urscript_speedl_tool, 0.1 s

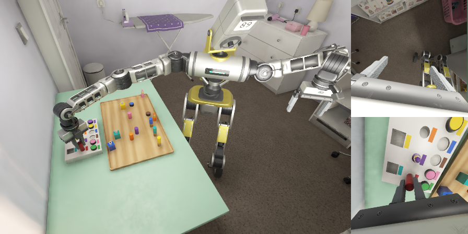R -436 712 579, 0 100 0, 60 0 80, 20. L 550 485 596, 0 100 0, -98 0 19, 110. Base. Camera 781, 2 67 74, 100 -3 0

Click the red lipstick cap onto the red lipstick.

speedl(in_tool([0.002, -0.003, -0.045, 0.00, 0.00, 0.00]), a=5) # right
rq_move(255) # right
speedl(in_tool([0.000, 0.000, 0.000, 0.00, 0.00, 0.00]), a=5) # left
rq_move(0) # left
set_base([0.000, 0.000, 0.00])
